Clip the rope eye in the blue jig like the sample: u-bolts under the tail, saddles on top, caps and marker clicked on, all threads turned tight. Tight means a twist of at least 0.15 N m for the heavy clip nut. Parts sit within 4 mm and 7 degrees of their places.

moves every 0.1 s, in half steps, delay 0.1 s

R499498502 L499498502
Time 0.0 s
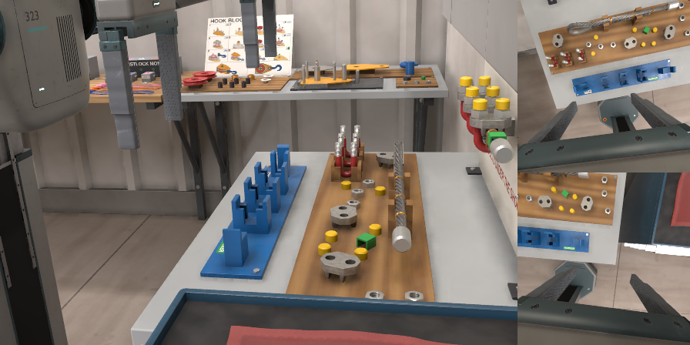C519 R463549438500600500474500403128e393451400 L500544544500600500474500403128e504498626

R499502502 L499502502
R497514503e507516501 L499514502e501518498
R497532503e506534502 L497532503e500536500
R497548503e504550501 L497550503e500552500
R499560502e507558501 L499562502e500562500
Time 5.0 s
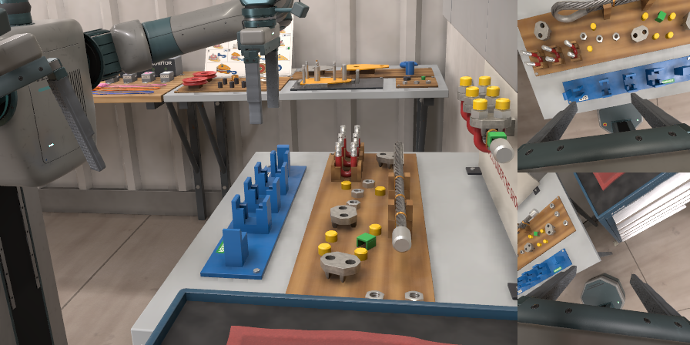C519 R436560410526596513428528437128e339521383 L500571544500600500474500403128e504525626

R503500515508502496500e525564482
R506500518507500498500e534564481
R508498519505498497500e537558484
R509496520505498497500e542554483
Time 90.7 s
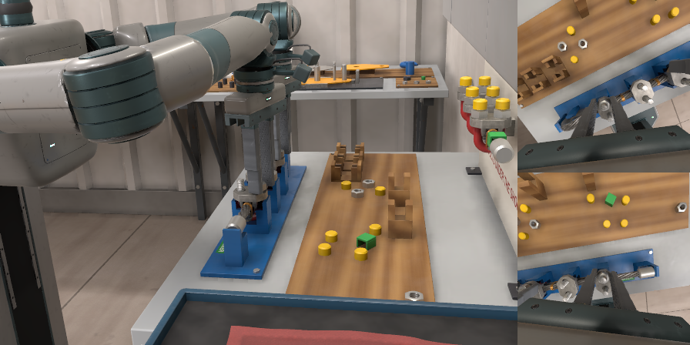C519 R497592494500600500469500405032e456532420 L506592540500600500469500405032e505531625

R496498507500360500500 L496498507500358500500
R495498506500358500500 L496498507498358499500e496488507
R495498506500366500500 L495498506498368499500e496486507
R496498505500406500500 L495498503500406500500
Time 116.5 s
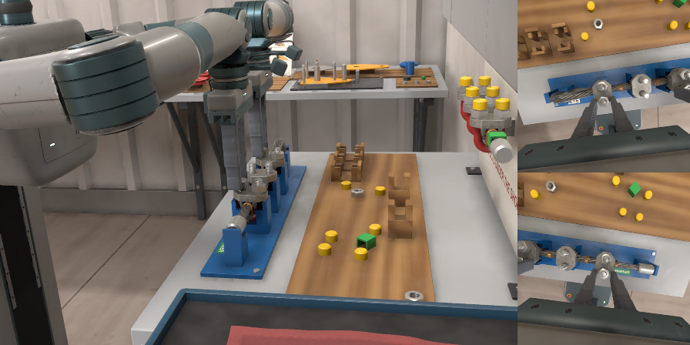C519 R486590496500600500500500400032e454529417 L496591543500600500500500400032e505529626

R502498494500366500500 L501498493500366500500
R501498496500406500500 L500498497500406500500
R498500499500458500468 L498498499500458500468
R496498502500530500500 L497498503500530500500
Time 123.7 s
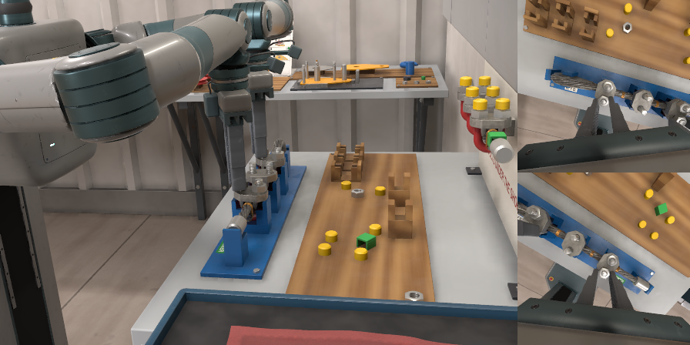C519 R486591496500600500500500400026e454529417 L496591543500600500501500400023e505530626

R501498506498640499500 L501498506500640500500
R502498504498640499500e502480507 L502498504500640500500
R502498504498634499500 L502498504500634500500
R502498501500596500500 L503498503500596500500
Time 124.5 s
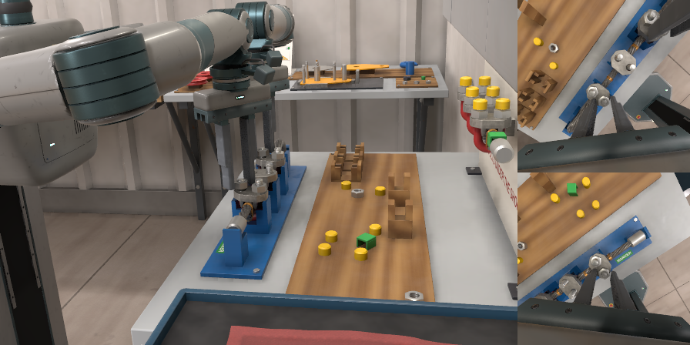C519 R486591497500600500421500438032e455526418 L496591544500600500422500438032e505534627

R494500495500362500500 L494498495500362500500
R495498493500360500500 L495498493500360500500e499482494
R495498493500360500500 L496498492500360500500
R498498493500360500500 L498498493500360500500
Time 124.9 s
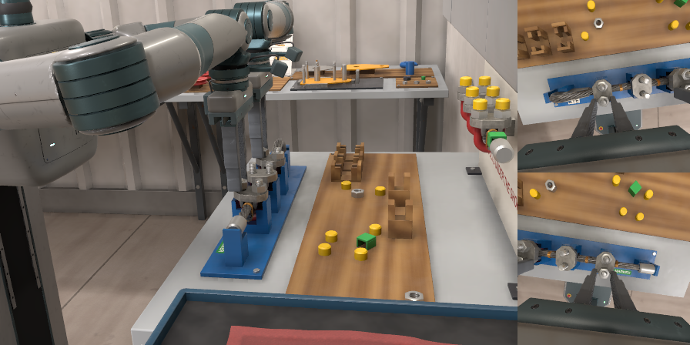C519 R486591496500600500500500400032e454529418 L496591543500600500500500400032e505530626

R501498493500366500500e501520498 L499498494500366500500
R501498496500406500500 L500498497500406500500
R500498497500458500468 L498498499498458499468
R496498502500530500500 L497498500498530499500
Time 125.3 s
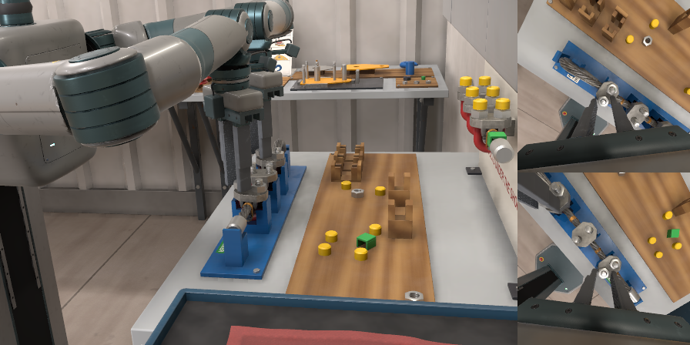C519 R486591495500600500557500418025e454532417 L496591542500600501557500418027e505528626

R497498503498588499500 L497498503498588499500
R498498506498624499500e502482504 L496498505500624500500e501516506
R498498506498638499500 L498498506500638500500
R499498507500640500500 L499498507500640500500
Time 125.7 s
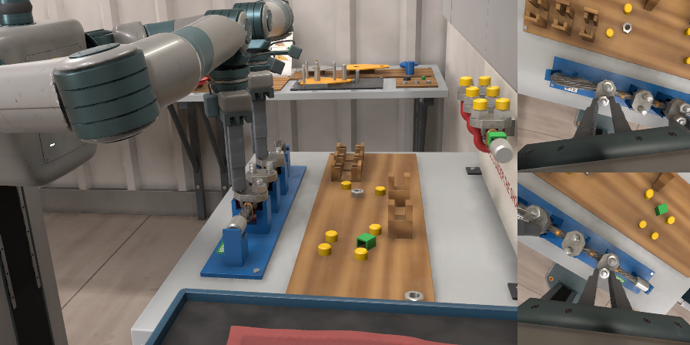C519 R486591496500600500501500400023e454529418 L496591543500600500500500400026e505530626

R501498506500642500500 L501498506500640500500e501518506
R502498504500642500500 L501498506500640500500
R502498504500634500500e501480506 L502498504500634500500
R502498501499594502500 L502498504500594500500
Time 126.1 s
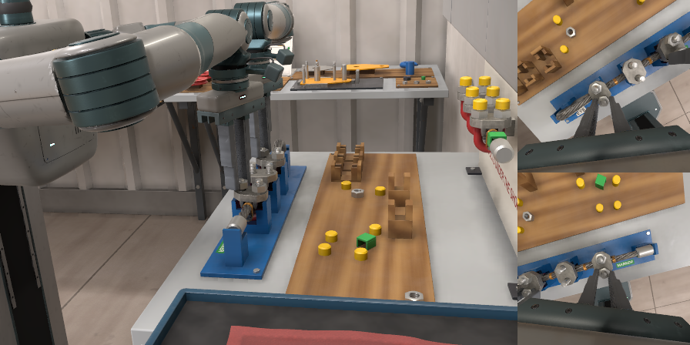C519 R486591497500600500427500432023e454527418 L496591544500600500427500432026e505533627

R500498500499542502510 L499498502500542500510
R497498497499470502509 L497498500500470500506
R494498498500412500500 L494498498500412500500e500490497
R493500496500376500500 L494498495499376502500
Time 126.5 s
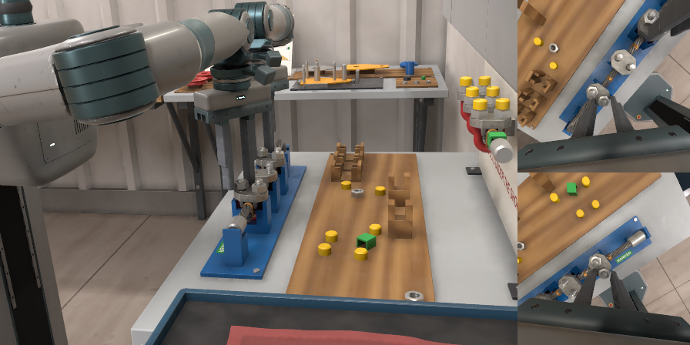C519 R486591497500600500427500431032e455527418 L496591544500600500427500432032e505533627

R494500495500364500500e499518494 L495498493499364502500
R495498493500360500500e500514497 L496498492500360500500
R498498493500360500500 L497498495500360500500
R498498493500360500500 L498498493500358500500e499480494
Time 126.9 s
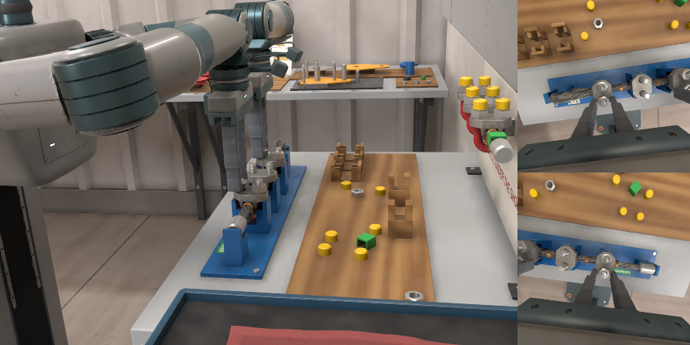C519 R486591496500600500500500400032e454529417 L496592543500600500500500400032e505531626

R501498493500368500500 L499498494498366499500
R501498496500406500500 L498498496500406500500
R500500497498458499468 L498500499500458500468
R497500500498530499500 L497498500500530500500
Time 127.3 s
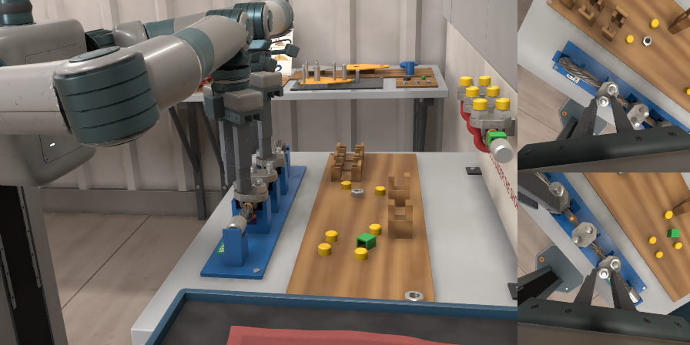C519 R486591495500600500557500418030e454532417 L496591542500600500557500418023e505528626

R496498505498586499500 L497498503500588500500
R496498505500624500500e500484503 L498498506500624500500e501518506
R498498506500638500500 L498498506500638500500
R499498507500640500500 L499498507500640500500
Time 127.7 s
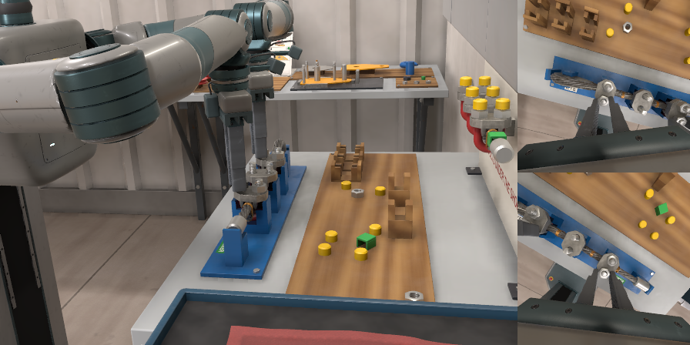C519 R486591496500600500500500400026e454530417 L496592543500600500501500400023e505530626

R501498506498640499500 L501498506500642500500e501520508
R502498504498640499500 L503498505500640500500
R502498504498634499500e501476506 L502498504500634500500
R502498501500596500500 L503498503499594502500
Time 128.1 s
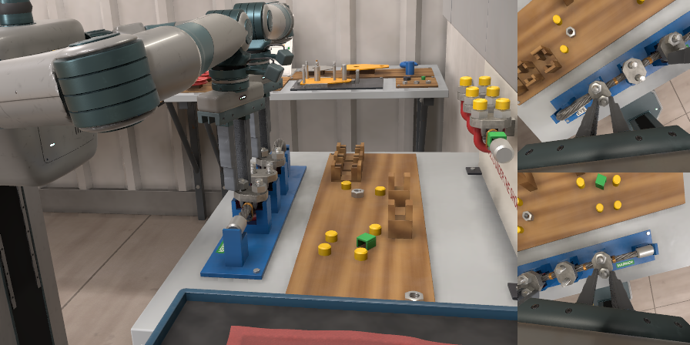C519 R486591497500600500427500432026e455527418 L496592544501600501427501432023e505533627

R500498500 L500498500499550502500
hold
hold
hold
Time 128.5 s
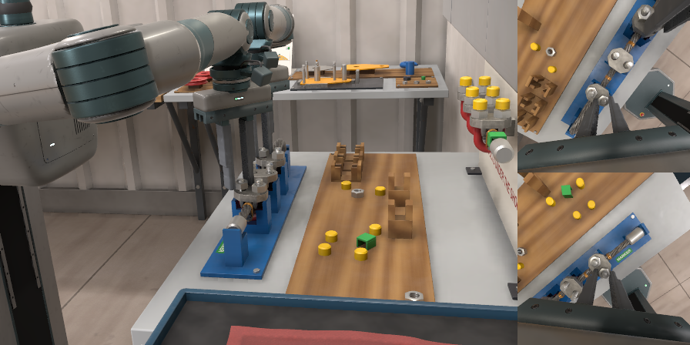C519 R486591497500600500414500450026e454525418 L496592544500600500414500450023e505534627

R497498497497454500510 L497498497500454500510
R495498496497406500505 L495498496500406500509e500488500
R494498495500372500500 L494498495499372502500
R492498494500362500500 L494498495499362502500
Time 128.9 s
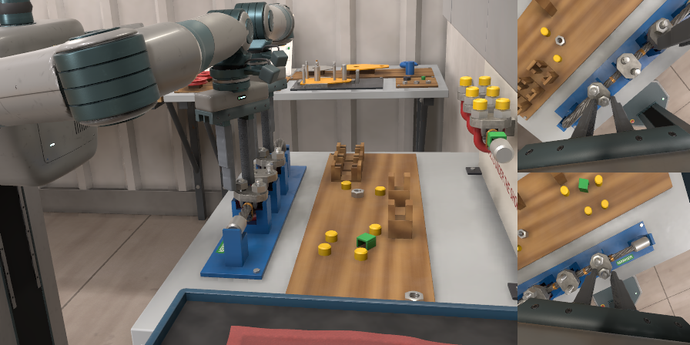C519 R486591497500600500442500419031e455527418 L496592543500600500442500419032e505533627

R494498492500360500500 L495498493500360500500e500482497
R497498495500358500500 L497498495500360500500
R498500493499358502500e501518498 L498498493500360500500
R501498493500368500500 L499498494498366499500
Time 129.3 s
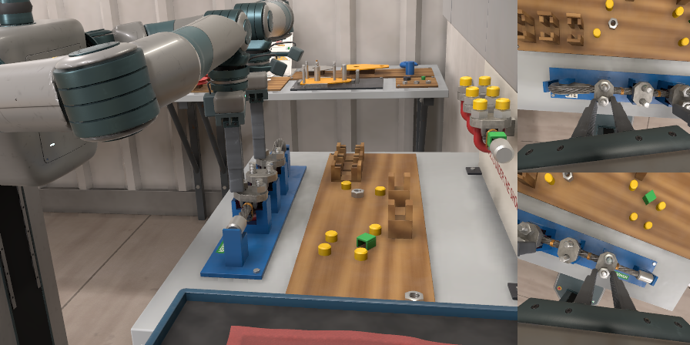C519 R486591495500600500521500402031e454531417 L496592542500600500521500402032e505529626

R501498496500406500500 L500498497500404500500
R500498497500458500468 L498498499500458500468
R497500503498530499500 L497498500500530500500
R496498505498588499500e502488504 L497498503500588500500e502514501
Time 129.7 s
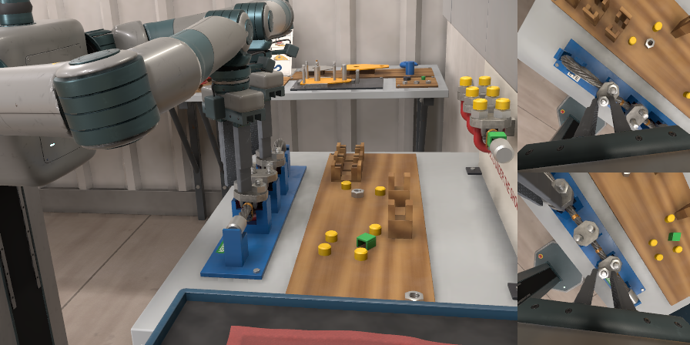C519 R486591495500600500553500415031e454532417 L496592542500600500553500415026e505529626

R496498507500624500500 L496498505500624500500
R496498507500636500500 L498500506500638500500e501516506
R499500507500640500500 L498500506500640500500
R501500506500640500500e501478506 L499498507500640500500
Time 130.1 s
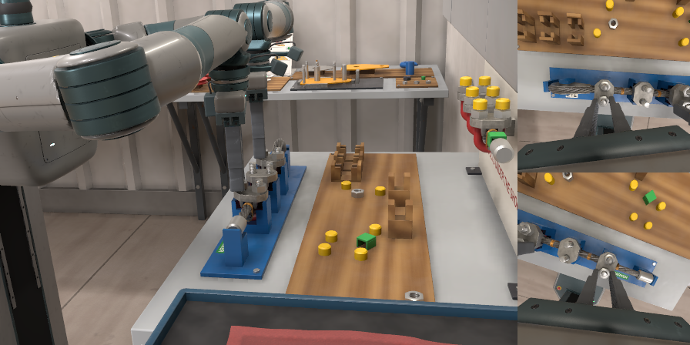C519 R486591496500600499480499402026e455529418 L496592543500600500480500402026e505531626

R501500506500642500500 L501498506500640500500
R502500504500634500500 L502500504500634500500
R500500503500594500500 L500498503500596500500
R500500500500542500510 L499498502499542502510
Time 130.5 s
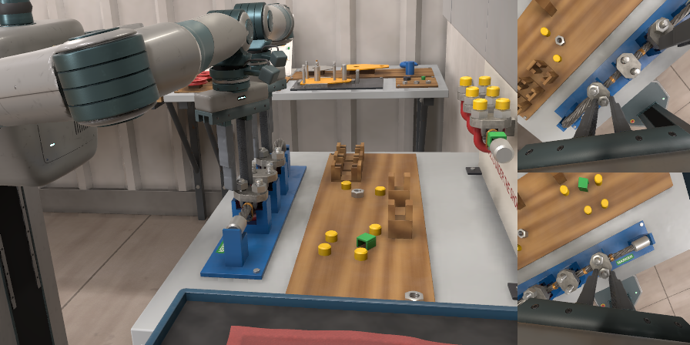C519 R486591497500600500417500444026e454526418 L496592544501600500417501444026e505534627

R497500497500470500506 L497498500499470502505e499496502
R495500496500412500500 L494498498499412502500
R493498496500376500500 L494498495500376500500
R494498495498364499500e501518498 L495498493500362500500e501484493
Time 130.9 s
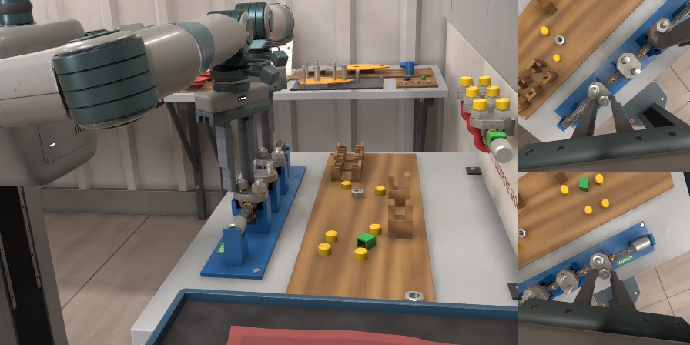C519 R486592497500600500442500419032e454528418 L496592543500600500442500419031e505533627

R495498493498360499500e500516497 L496498492500360500500e501482496
R498498493500360500500e500516497 L498498493500360500500e500480497
R498498493499358502500 L498500493500360500500
R501498493500366500500 L499498494498366499500
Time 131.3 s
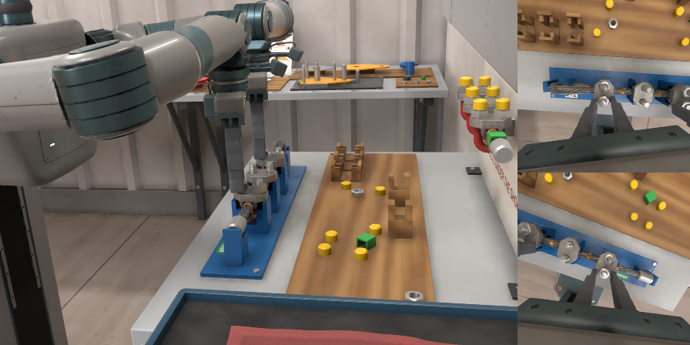C519 R486592496500600500521500402032e454531417 L496592542500600500521500402031e505530626

R501498496500406500500 L500498497498406499500
R500498497500458500468 L498498499498458499468
R496498502498530499500 L496498502500530500500
R496498505498588499500e500486503 L496498505500588500500e502514501
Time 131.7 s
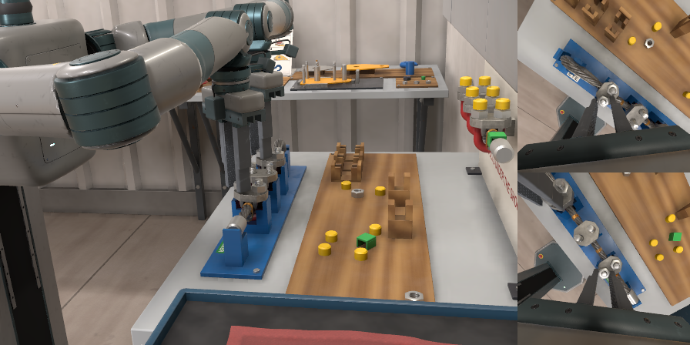C519 R486591495500600500553500415023e454532417 L496592542501600500553500415023e505529626

R498498506498624499500 L496498505500624500500
R498498506500638500500 L498498506500638500500e500516503
R499498507500640500500 L499498507500640500500
R501498506498642499500 L501498506500640500500
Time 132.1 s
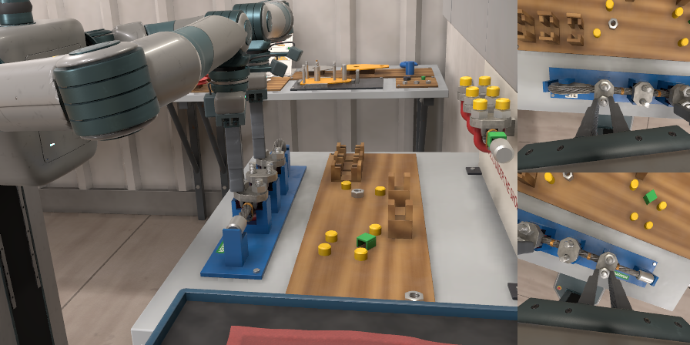C519 R486592496500600500480500402023e454529418 L496592543500600500480500402023e505531627

R502498504498642499500e502480507 L501498506500640500500e500516503
R502498504498634499500 L502498504500634500500
R502498501500594500500 L502498504500594500500
R500498500499542502510 L499498502500542500510
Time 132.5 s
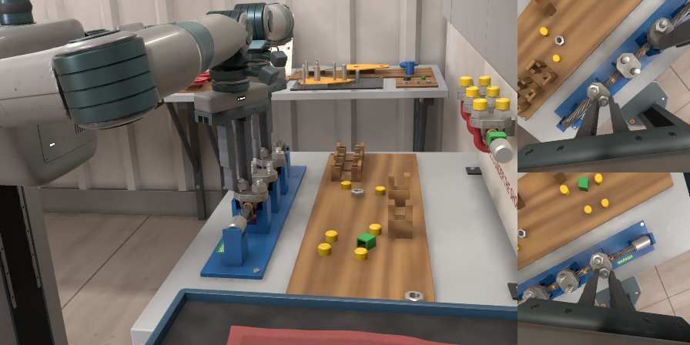C519 R486592497500600500417500444023e455527418 L496592544500600500417500444023e505534627

R497498497499470502509 L497498500500470500509
R495498496497412500500e503508503 L495498496500412500500
R494498495498376499500 L494498495500376500500e501486493
R492498494500362500500 L494498495499364502500e499484492
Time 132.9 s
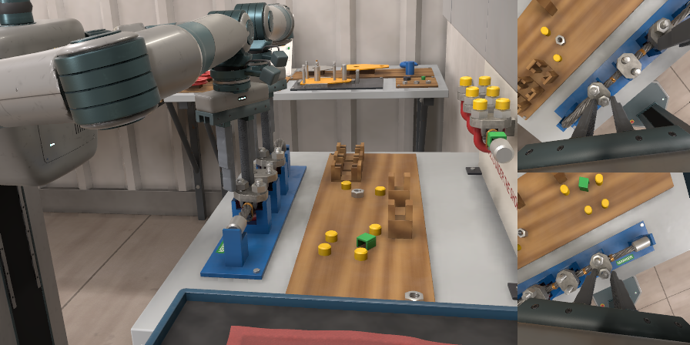C519 R486592497500600500442500419032e455527418 L496592543500600500442500419032e505533627

R495498493500360500500 L495498493499360502500e498480499
R498498493500360500500 L497500495499360502500e498484496
R499500494500360500500 L498498493500358500500
R501498493500366500500 L499498494500366500500
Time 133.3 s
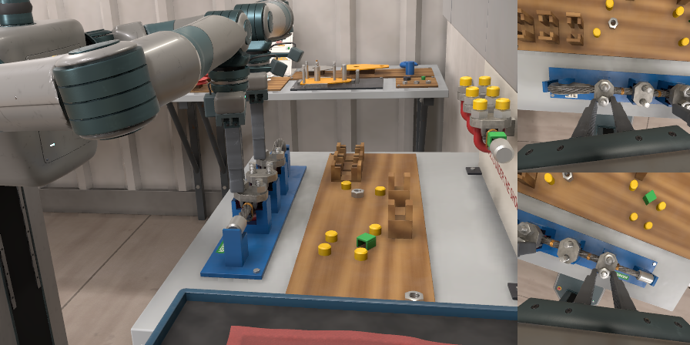C519 R486592495500600500521500402032e454531417 L496592542500600500521500402032e505530626

R499498494500406500500 L499498494500406500500
R500498497500458500468 L498498499500458500468
R496500502500530500500e500496500 L497498503500530500500
R497500503498588499500 L496498505498588499500
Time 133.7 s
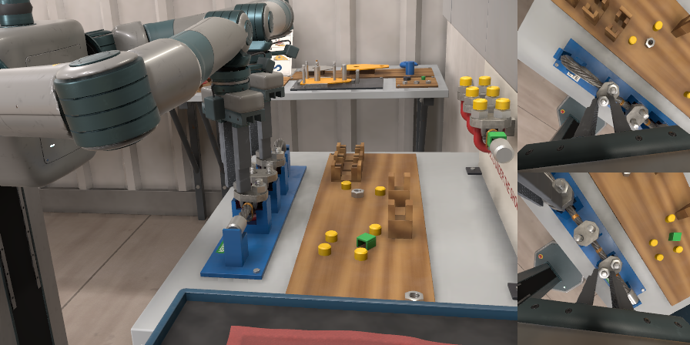C519 R486592495500600500553500415026e454532417 L496592542500600500553500415026e505529626

R498500506498624499500 L498498506500624500500
R498500506500638500500e502482507 L498498506500638500500e501518506
R499500507500642500500 L499498507500640500500
R501498506500642500500 L501498506500640500500
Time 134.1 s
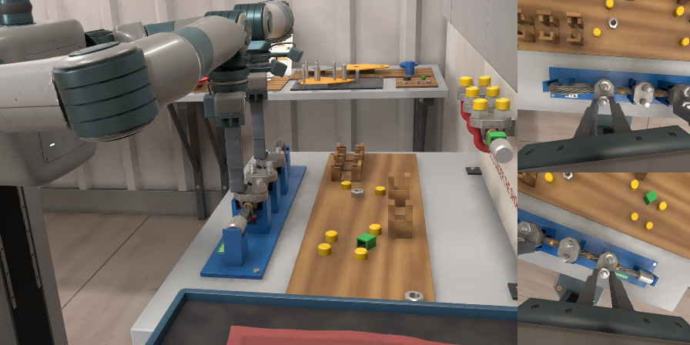C519 R486592496500600500480500402026e454529418 L496592543500600500480500402026e505532627

R503500505500642500500 L501498506500640500500e501516506
R502500504499634502500 L502498504500634500500
R502498501499596502500 L502498504500596500500
R500498500
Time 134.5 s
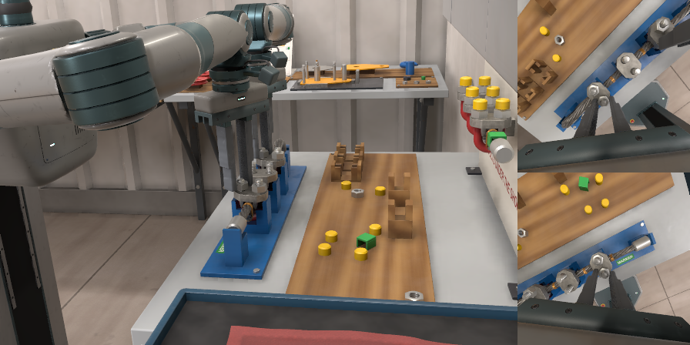C519 R486592497500600500418500443026e455527418 L496592544500600500417500444026e505534627

hold
R498498499498504499500
hold
hold
hold
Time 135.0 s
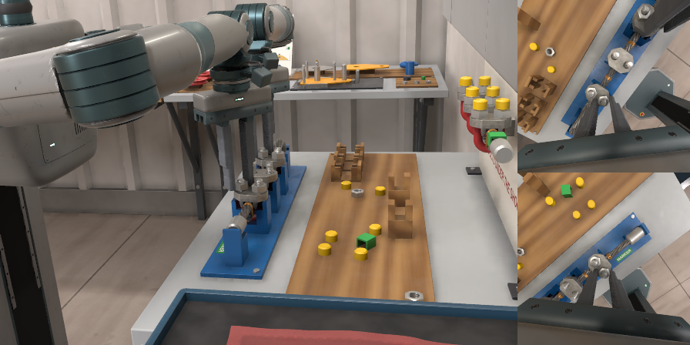C519 R486592497500600500414500450026e455527418 L496592544500600500413500450026e505534627

R497498497497454500510 L497498497498452499510
R495498496497406500506e501508498 L495498496498406499506
R494500495500372500500 L494498495499372502500
R492500494500362500500 L494498495499362502500e499484494
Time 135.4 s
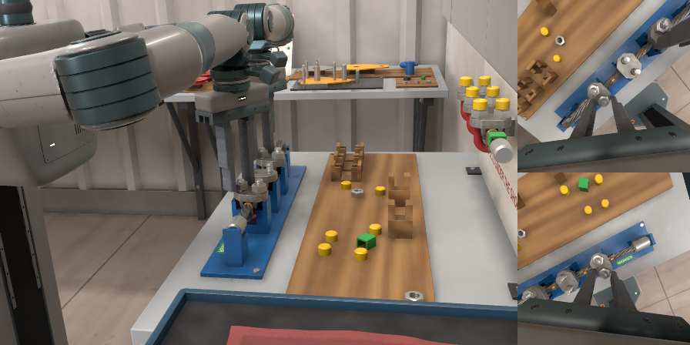C519 R486592497500600500442500419032e455528418 L496592543500600500442500419032e505533627

R495498493500360500500 L495498493499360502500e499484494
R498498493500358500500 L498498493500360500500e499480494
R498498493500360500500 L498500493500360500500
R501498493500368500500 L499498494500366500500
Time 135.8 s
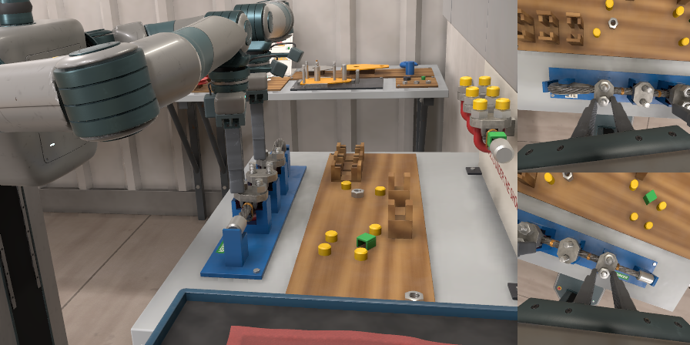C519 R486592495500600500521500402032e454531417 L496592542500600500521500402032e505530626

R501498496500406500500 L498498496500404500500
R498500499498458499468 L498498499500458500468
R496498502498530499500e502492504 L497498503498530499500
R496498505498588499500 L496498505498588499500
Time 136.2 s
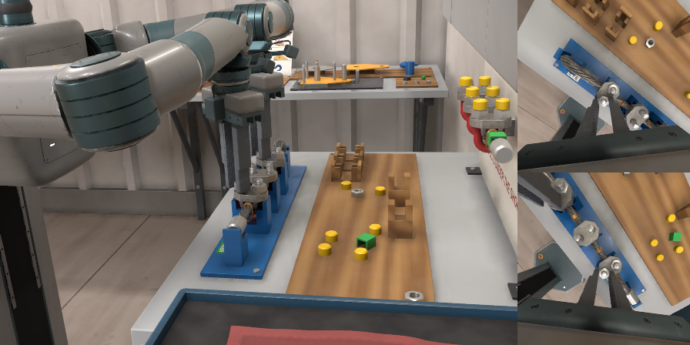C519 R486592495500600500553500415023e454533417 L496592542500600500553500415023e505529626

R496498505500624500500 L498498506500624500500e501514506
R498498506500636500500 L498498506500638500500
R499498507500640500500e502480507 L499498507500640500500
R501498506500642500500 L501498506500640500500
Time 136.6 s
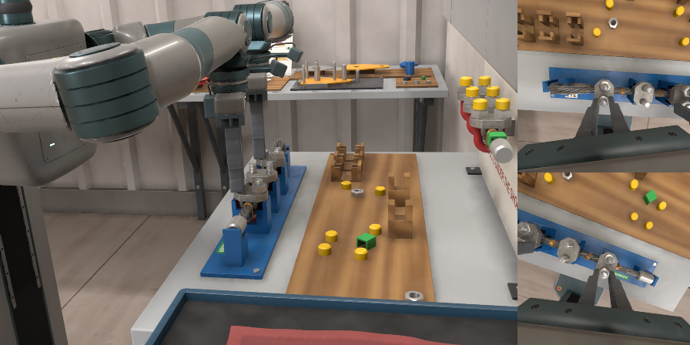C519 R486592496500600500480500402023e455530418 L496592543500600500480500402023e505532626

R501498506500642500500 L501498506500640500500e500516503
R502498504500634500500 L502498504500634500500
R500498503500594500500 L502498504500594500500
R500498500499542502510 L500498500500542500510
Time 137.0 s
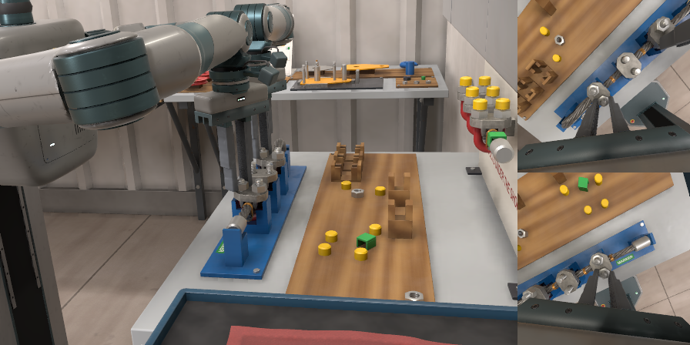C519 R486592497500600500417500444023e455527418 L496592544501600500418501443023e505534627

R497498497499470502509 L498498499499470502509
R495498496500412500500e501510498 L495498496499412502500e498492499
R493500496500376500500 L493500496499376502500
R494498495500362500500 L494498495500364500500
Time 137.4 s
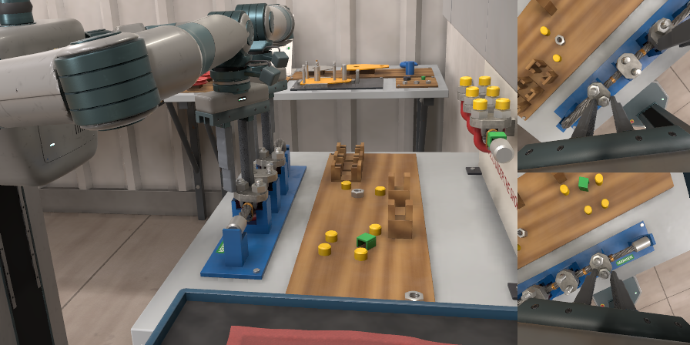C519 R486592497500600500434500425032e455527418 L496592543500600500434500425032e505534627

R495498493500360500500 L495498493500360500500e499482494
R498498493500360500500 L498498493500360500500
R499500492500360500500e500518497 L498498493500358500500
R499498494500366500500 L499498494500366500500
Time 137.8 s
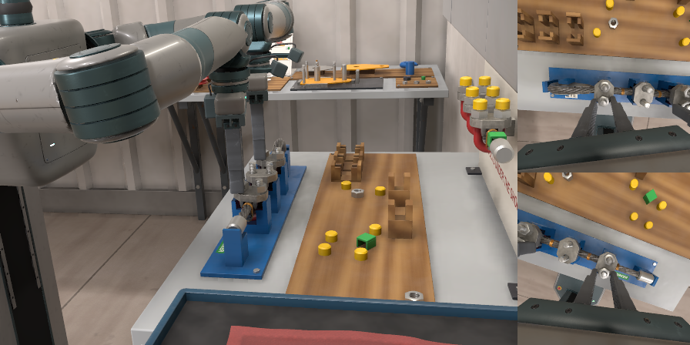C519 R486592495500600500521500402032e454531417 L496592542500600500521500402032e505530626

R501498496500406500500 L500498497500406500500
R498500499500458500468 L498498499498458499468
R499498502498530499500 L497498500498530499500
R496498505498588499500e502488504 L496498505500588500500
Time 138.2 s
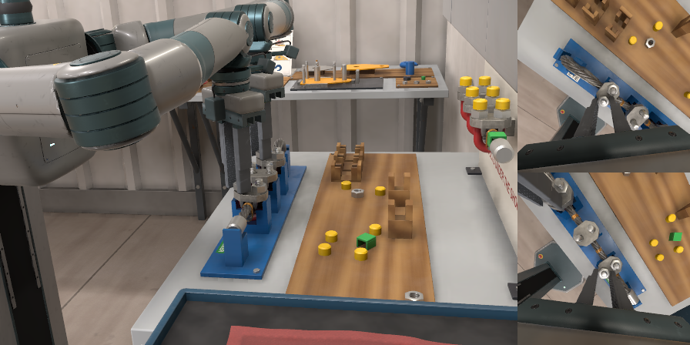C519 R486592495500600500553500415026e454532417 L496592542500600500553500415026e505529626

R496498505498624499500 L496498505500624500500
R498498506500638500500 L498498506500638500500e501516506
R499498507500640500500 L498498506500640500500
R501498506500640500500e502482507 L499498507500640500500
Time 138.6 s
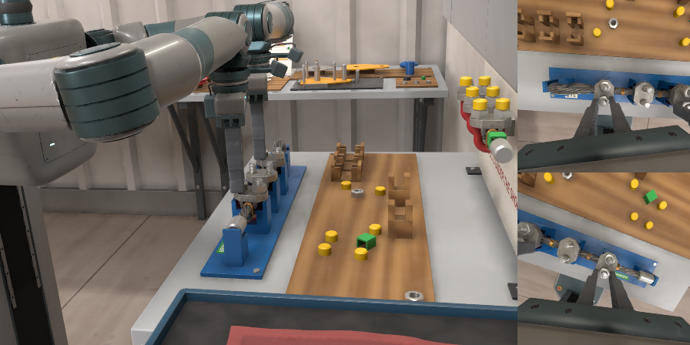C519 R486592496500600500480500402026e455530418 L496592543500600500480500402026e505532626

R501498506498640499500 L501498506500640500500
R502498504498634499500 L501498506500634500500
R500498503498596499500 L500498503500596500500
R500498500499542502510 L499498502500544500510
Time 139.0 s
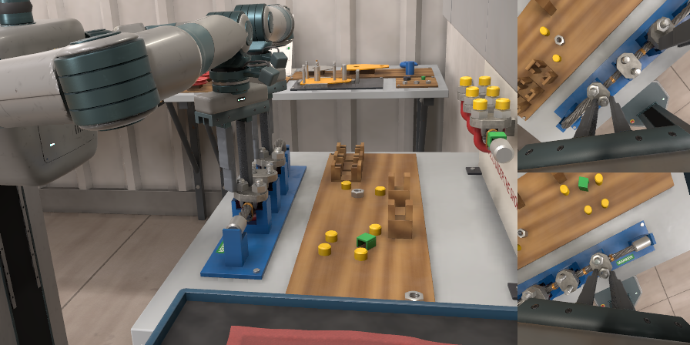C519 R486592497500600500417500444026e455527418 L496592544500600500418501443026e505535627

R497498497499470502506 L497498500500470500505e499494504
R495498496500412500500e500512497 L494498498499412502500
R493498496500376500500 L494498495499376502500
R494498495500364500500 L495498493500362500500
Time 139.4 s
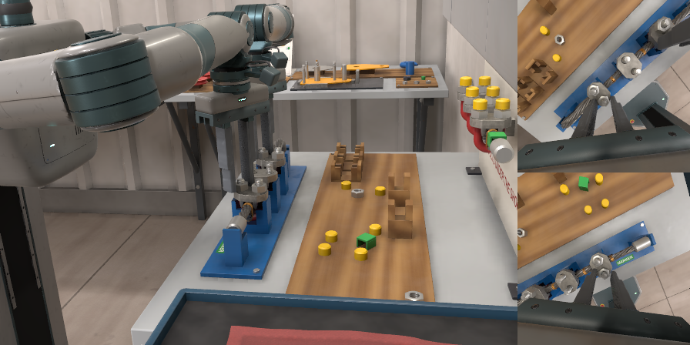C519 R486592497500600500442500419032e455528418 L496592543500600500442500419031e505533627

R495500493500360500500e500516497 L495498493500360500500
R498500493500360500500 L498498493500360500500
R499498492500358500500 L498498493498360499500e500486497
R499498494500366500500 L499498494498366499500
